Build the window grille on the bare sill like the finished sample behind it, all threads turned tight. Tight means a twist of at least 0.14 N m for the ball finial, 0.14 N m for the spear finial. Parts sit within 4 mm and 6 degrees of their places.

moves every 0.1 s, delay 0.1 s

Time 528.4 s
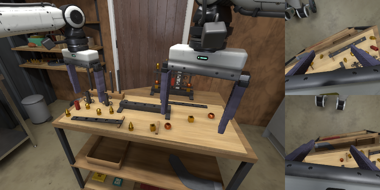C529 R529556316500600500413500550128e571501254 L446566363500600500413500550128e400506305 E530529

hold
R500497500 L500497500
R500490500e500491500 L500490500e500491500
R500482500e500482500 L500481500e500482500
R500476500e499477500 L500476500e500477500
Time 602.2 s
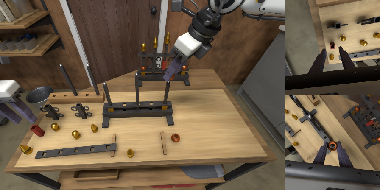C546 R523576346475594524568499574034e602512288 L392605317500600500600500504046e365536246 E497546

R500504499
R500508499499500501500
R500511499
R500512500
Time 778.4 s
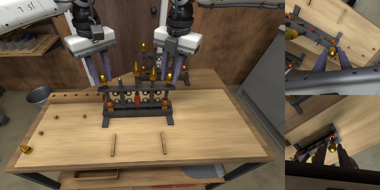C546 R523581346500600500588500453035e579505296 L463581343500600501432500427036e409523292 E497546

R500500500500444500500 L500500500500444500500
R500500500500444500500 L500499500500444500500
R500500500499444500500e501506502 L500500500500444500500
R500500500499444500500 L500500500501443500500
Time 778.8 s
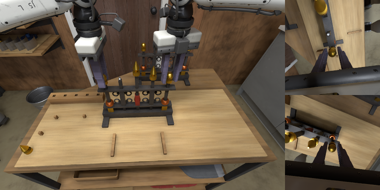C546 R523581346501600500594499535035e581509298 L463580343499600500510500400036e409522291 E497546

R499500500500444500500 L500500500501443499500
R500500500500444501500 L500499500500444499500
R501500500500443500500 L500500500500444500500e502493499
R500500501500443500500 L500500500500444500500
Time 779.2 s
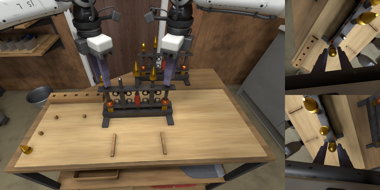C546 R523581346500600500536500593035e582513299 L463580343500600500581500441036e409520291 E497546

R499500500500444500500e500504501 L500500500501444500500
R500501500500444500500 L499500500500443500500
R500500500500444500500 L500499500500443500500
R500500500499444500500 L501500500500444500500
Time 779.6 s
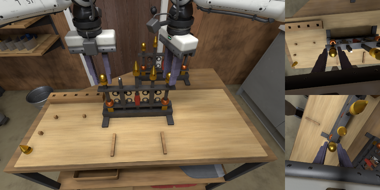C546 R523580346500600500454500589035e582515299 L463580343499600500598501522036e410517291 E497546

R500500500500443500500 L500500500500444500500
R500500500500443500500e501503501 L500500500501444500500
R500500500500444500500 L500500500501444500500
R500501499500444500500 L500500499500444499500
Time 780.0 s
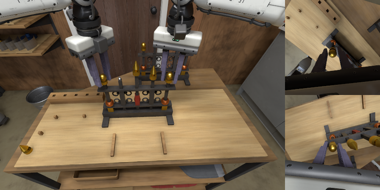C546 R523580346500600500401500514035e583518300 L463580343499600500539500592036e410515290 E497546

R500501500500448500484 L500500500500447499483e501492497
R500500500500467499500 L500499500500467500500
R500499500500488500500 L500499500500488500500
R500499500500498500500
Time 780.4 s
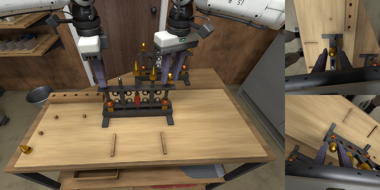C546 R523580346500600500411500455026e583520300 L463580343500600500480500598030e410512289 E497546

hold
hold
R500499500500500500490
L500500500500500500490
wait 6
R500498500500524500500 L500500500500523500500
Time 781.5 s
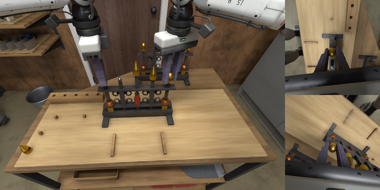C546 R523580346500600500411500454026e583520300 L463580343500600500479500598026e410512289 E497546

R500499500500547500500e500493498 L500500500500547500500
R500499500500556500500 L500500500500556500500
R500499500500556500500 L500500500500556500500
R500499500500556500500 L500501500500556500500
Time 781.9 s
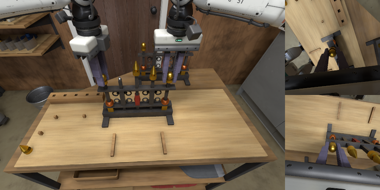C546 R523581346500600500402500519026e582517300 L463580343500600500543500590026e410515290 E497546

R500499500500556500500 L500501499501556500500
R500499500500557500500e499491498 L500501499501556500500
R500499500500557499500 L500501500500557500500
R500499500501556499500 L500501500500557500500
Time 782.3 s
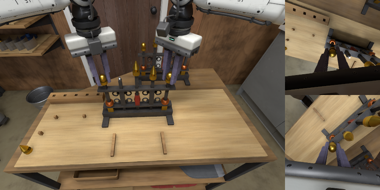C546 R523581346500600499440501580026e582516299 L463580343500600501592500538026e409517290 E497546

R500499500501556499500 L500501500501556500500
R501499500500556500500 L500501500500556500500
R501499500500556500500 L500501500500556500500
R500499500500557499500e497490497 L500501500500556500500e499501500
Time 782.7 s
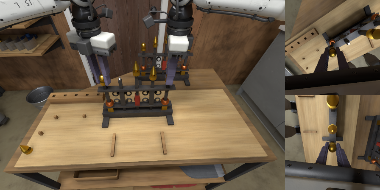C546 R523581346500600499520501598026e582513299 L463580343501600500590500456026e409520291 E497546

R500499500500557499500 L500501500500557500500
R500499500500556499500 L500501500500557500500
R500499500500556499500 L500501500500556500500
R500499500500557499500 L500501500500556500500
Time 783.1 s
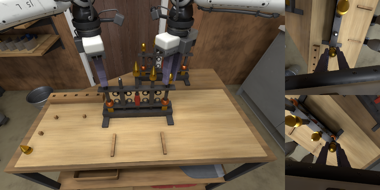C546 R523581346500600499586501550026e581510298 L463580343501600500527500404026e409521291 E497546

R501499500500557499500e496489496 L500501500501556500500
R501499500500556500500 L500501500500556500500
R500499500500556499500 L499501500500557500500
R500499500500556499500 L500501500500557500500
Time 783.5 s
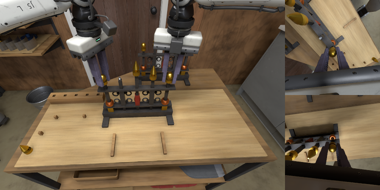C546 R523581346499600500595501469026e580506297 L463580343501600500446500416026e409523292 E497546

R500499500500556499500 L500501500500556500500
R500499500500556499500e493487495 L500501500500556500500
R500499500500557500500 L500501500500557500500
R500499500500557500500 L500501500500557500500
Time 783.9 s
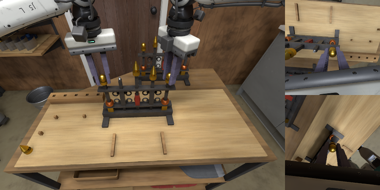C546 R523581346500600500540500408026e578502295 L463580343500600500401500484026e409525292 E497546

R500499500500552500510 L500501500500552500510
R500499500500533500509 L500501500500533500500
hold
hold
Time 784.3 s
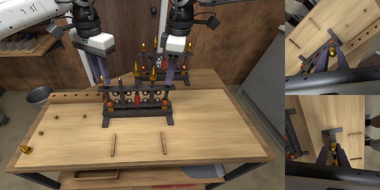C546 R523581346500600500471500404026e576498294 L463580343500600500415500552026e409526292 E497546

R500499500
hold
L500501500500500500500
hold
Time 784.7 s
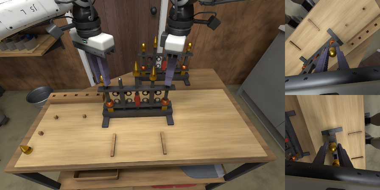C546 R523581346500600500470500405035e576498293 L463581343500600500415500553034e409526292 E497546

R500500500500496500500 L500499500500496500500e500494499
R500500500500477500500 L500499500500476500500e500495499
R500500500500456500500 L500499500500455500500
R500500500500446500500 L500500500500446500500
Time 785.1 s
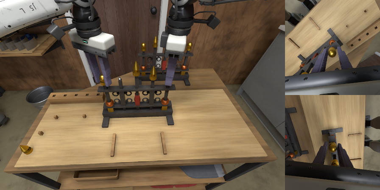C546 R523580346500600500493500400035e577500294 L463580343500600500405500532036e409525292 E497546

R500500500500444500500 L500500500500444500500
R500500500500443500500e504507503 L500500500500444500500
R500500500500443500500 L500500500500444499500
R500500500500444500500 L500500500500443499500
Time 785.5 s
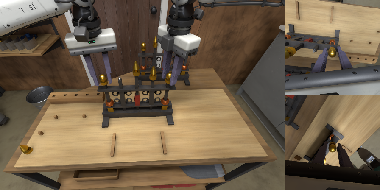C546 R523580346499600500562500421035e578503295 L463581343500600500408500460036e409524292 E497546

R500500500500444500500 L500500500500443500500
R501500500500444500500 L500500500500444500500
R500500500500444500500 L501500500500444500500e501493499
R500500500500444500500 L500500500499443499500
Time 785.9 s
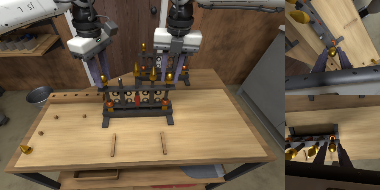C546 R523580346500600499600500494035e580508297 L463581343500600501469501405036e408523291 E497546

R500500500500444501500 L500499500500444499500
R500500500500444500500e502505501 L499500500500444500500
R500500500500443500500 L500500500500444500500
R500500500500443500500 L500500500500443500500
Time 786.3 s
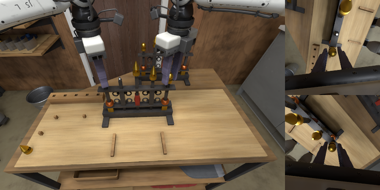C546 R523580346500600499571500570035e581511298 L463581343500600501551500414036e408521291 E497546

R500500500500444500500 L500500500500443500500
R500500500500444500500 L501500500500444500500
R500500500500444500500e501504501 L500500500500444499500
R500500500500444500500 L500500500500444499500e501493499
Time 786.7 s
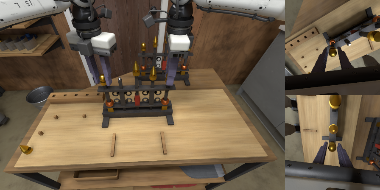C546 R523580346501600500484500599035e582515299 L463580343500600501600500491036e408519291 E497546

R499499500500443500500 L500500500499444500500
R500500500499443500500 L500499500500444500500
R501501500499444500500 L500500500500443500500
R500500500500444500500 L499500500500443500500
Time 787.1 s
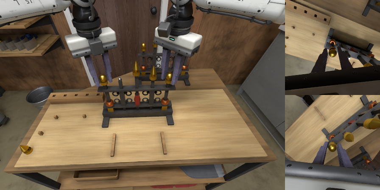C546 R523580346500600500421500562035e582517300 L463580343500600501580500560036e409517290 E497546

R500500500500444500500 L500500500500444500500
R500500499500444500500e501502500 L501500500500444500500e502492498
R500500500500447500484 L500500500499448500483
R500500500500467500500 L500500500499467500500
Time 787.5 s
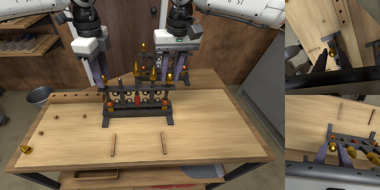C546 R523580345500600500402500482035e583519300 L463581343500600501507499600036e410514290 E497546

R500500500500488500500 L500500500500488500500
hold
R500500500
L500500500500500500491
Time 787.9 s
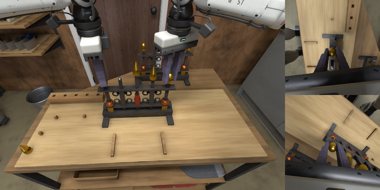C546 R523580345500600500411500454026e583519300 L463580343500600500478500598026e410513289 E497546

hold
R500500500500500500490
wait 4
R500501500
hold
hold
R500501501500524500500 L500500500500523500500
R500501501500547500500 L500500500500547500500
R500501500500556500500 L500500500500556499500
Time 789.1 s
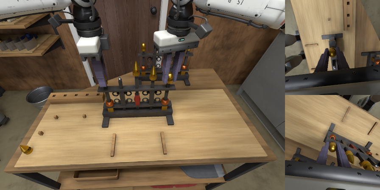C546 R523580346500600500403500476026e583519300 L463581343500600500501500600025e410514290 E497546

R500501500500556500500e500493498 L500500500499556499500
R500501500500556500500 L500500500499556500500
R500501500500557500500 L500500499499557500500
R501501500500557500500 L500500499499557500500
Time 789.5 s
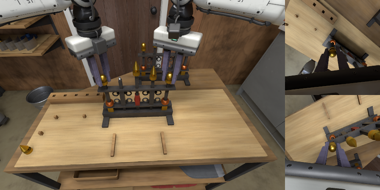C546 R523580346500600499418500557026e582517300 L463581343500600500575500566025e410517290 E497546

R501501500500556499500 L500500499499556500500
R501501500500556499500e498492498 L500500499499556500500e501502501
R501501500500556499500 L499500499499557500500
R500501500500557499500 L499500499499557500500
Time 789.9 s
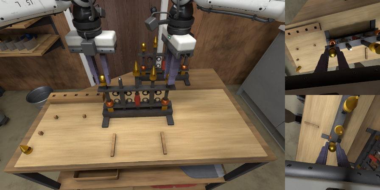C546 R523580346500600499488501599026e582515299 L463580343500600501599500487025e409519291 E497546

R500501500500557499500 L499500499499556501500
R501501500500556499500 L499501499499556501500
R501501500500556499500e498491497 L499501500499557501500
R500501500500556499500 L499501500499557501500
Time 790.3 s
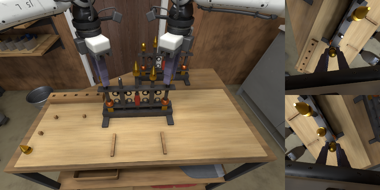C546 R523580346500600499566501575026e582512298 L463581343500600501556500417025e408521291 E497546

R500501500500557499500 L499501500499556501500
R501501500500557499500 L499501500499556501500
R501501500500556499500 L499501500499556501500
R500501500500556499500e496489496 L499501500500557501500
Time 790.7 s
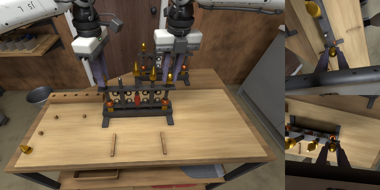C546 R523580346499600500600501500026e581509297 L463581343500600500475500403025e409523292 E497546

R500501500500556499500 L499501500500557501500
R500501500500556499500 L499501500500556501500
R500501500500557500500 L499501500500556501500e502499501
R500501500500557500500 L499501500500557501500
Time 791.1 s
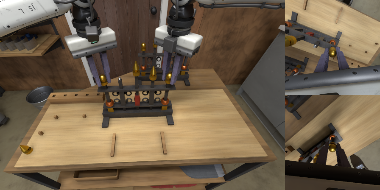C546 R523581346499600500567500425026e579505296 L463581343501600500411501455025e408525292 E497546

R500501500499556500500 L499501500500557501500
R500501500499556500500e492488496 L500501501500556501500
R500501500500552499510 L500501501500552501510
R500501500500533499509 L500501500500533501500
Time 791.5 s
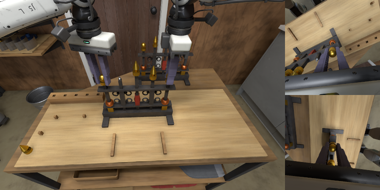C546 R523580346500600500489500401026e577500294 L463581343500600500407500536025e408525292 E497546

R500501501500512500500 L500501500500512501500
hold
R500501500
L500499500
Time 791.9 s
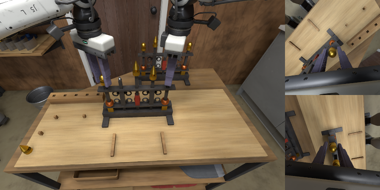C546 R523581346500600500469500405035e576498293 L463581343500600500416500554035e409526292 E497546

L500499500501496500500
L500500500501477500500
L500500500500456500500
L500500500500446500500
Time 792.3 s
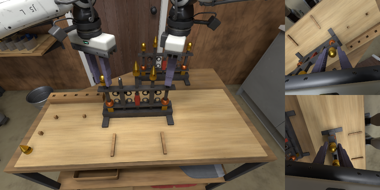C546 R523581346500600500470500405035e576498293 L463581343499600500403499523035e409525292 E497546

R500500500500496500500 L500500500500444500500
R500500500500476500500 L500500500500443500500
R500500500500455500500 L500500500500443500500e500495499
R500500500500445500500 L500500500500444500500
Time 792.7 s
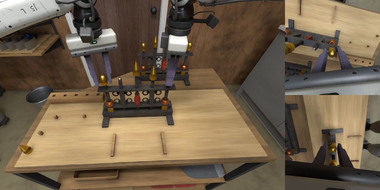C546 R523581346500600500494500400035e576499294 L463581343499600500413499451035e409525292 E497546

R500500500500443500500 L500500500500444500500
R500501500500443500500 L500500500501444500500
R500501501500443500500 L500500500501444500500
R500500500500443500500 L500500500500443500500
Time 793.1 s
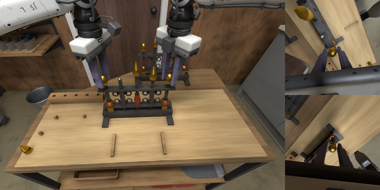C546 R523581345500600500571500430035e579504296 L463581343499600500479500402035e409523292 E497546

R500500500500443500500 L500500500500443500500e501494499
R500500500500443500500 L500500500500444500500
R500500500500443500500e502506502 L500499500501444500500
R500500500500443500500 L500500500501444500500
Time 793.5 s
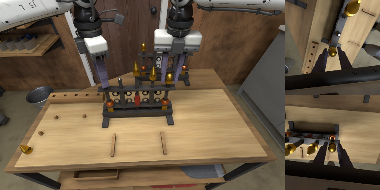C546 R523581346500600499600500507035e580509297 L463581343499600499559500419035e409521292 E497546

R500500500500443500500 L500500500500444500500
R500501500500443500500 L500500500500443500500
R500501500500443500500 L501500500500443500500
R500500499500443500500e502505501 L501500500500444500500
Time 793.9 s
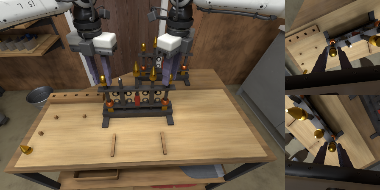C546 R523581346500600500560500580035e581512298 L463581343500600499600500491035e409520291 E497546

R500500500500443500500 L500500500500444500500
R500500500500443500500 L500500500501444500500e499492497
R500500500499443500500 L500500500501444500500
R500500500499443500500 L500500500500444500500
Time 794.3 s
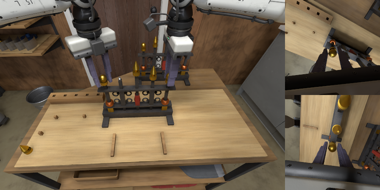C546 R523581345500600500479500598035e582515299 L463581343500600500573500568035e409517290 E497546

R500501501500443500500 L499500500499443500500
R500501500500443500500e500503501 L500500500500443500500
R500500500500447500484 L500500500500448501484
R500499500500467500500 L500500500500467500500
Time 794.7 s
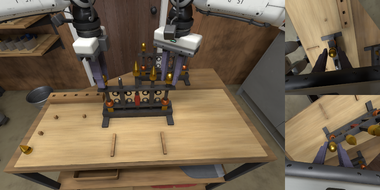C546 R523581346500600500408500540035e583517300 L463581343500600500489500599035e410514290 E497546

R500500500500488500500
L500500500500498500500
hold
L500500500
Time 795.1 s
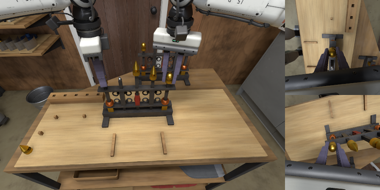C546 R523581346500600500405500530026e583518300 L463581343500600500478500598026e410514290 E497546

hold
R500501500500500500490 L500500500500500500490
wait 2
R500501500500524500500 L500500500500523500500
R500501500500549500500 L500500500500546500500
R500501500500559501500 L500500500500555500500
